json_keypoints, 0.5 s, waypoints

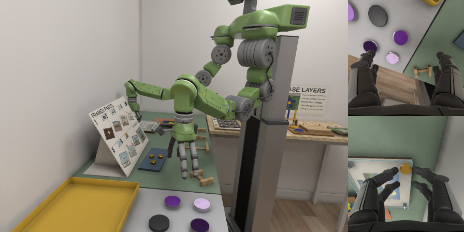R 596 -373 52, -2 -7 -100, 97 -26 -1, 30, tips 18 -23 147, 18 23 147, -18 22 146, -18 -22 146. L 411 393 139, 0 0 -100, 17 -98 0, 126, tips 18 74 147, 18 -74 147, -18 -74 147, -18 74 147. Base. Camera 549 1036 478, -16 -95 -26, -99 15 4
{"right": {"points": [598.6, -365.0, 171.7, 571.6, -367.0, 52.2, 619.8, -379.9, 51.9], "thumb": [18.5, -23.2, 147.1], "index": [18.4, 22.6, 146.7], "middle": [-18.4, 22.0, 146.4], "ring": [-18.4, -22.2, 146.3]}, "left": {"points": [411.2, 392.5, 259.3, 424.1, 320.9, 139.2, 398.8, 464.8, 139.5], "thumb": [18.4, 74.0, 146.6], "index": [18.4, -74.1, 146.5], "middle": [-18.4, -74.1, 146.5], "ring": [-18.4, 74.1, 146.5]}, "base": [0.0, 0.0, 0.000]}

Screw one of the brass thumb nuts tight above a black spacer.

{"right": {"points": [604.1, -364.2, 171.4, 585.6, -382.9, 51.8, 629.8, -361.0, 51.7], "thumb": [18.5, -23.3, 147.2], "index": [18.4, 22.3, 146.8], "middle": [-18.4, 22.3, 146.5], "ring": [-18.4, -22.6, 146.4]}, "left": {"points": [411.3, 392.6, 258.9, 424.2, 321.0, 138.8, 399.0, 464.9, 139.1]}}
